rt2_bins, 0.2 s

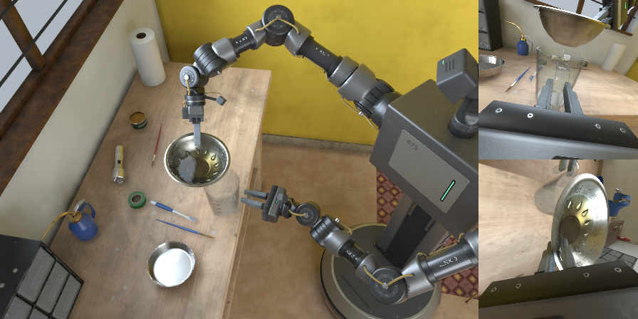R 567 -533 1097, 37 51 -78, 32 72 62, 13. L 522 -326 979, 57 -82 -6, -82 -57 0, 22. Camera 875 263 2104, -30 -52 -80, -83 56 -6

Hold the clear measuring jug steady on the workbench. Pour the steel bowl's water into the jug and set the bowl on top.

0 125 134 131 114 121 128 255 128 128 128 128 128 128 255
